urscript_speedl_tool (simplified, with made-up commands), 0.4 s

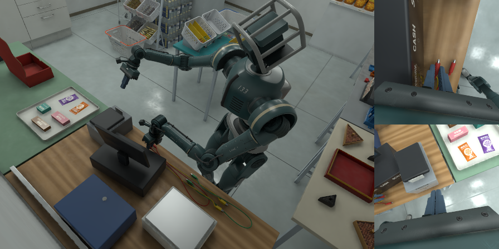R -273 864 1051, -40 85 -35, -66 0 75, 0. L -98 1032 770, -24 97 4, 65 13 75, 10. Base. Camera 1080, 7 74 67, 99 -10 0

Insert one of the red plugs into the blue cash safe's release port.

right: speedl(in_tool([0.000, 0.000, 0.000, 0.00, 0.00, 0.00]), a=5)
right: rq_move(243)
left: speedl(in_tool([-0.108, -0.078, -0.198, -0.05, 0.10, -0.51]), a=5)
left: rq_move(255)
set_base([0.000, 0.000, 0.000])
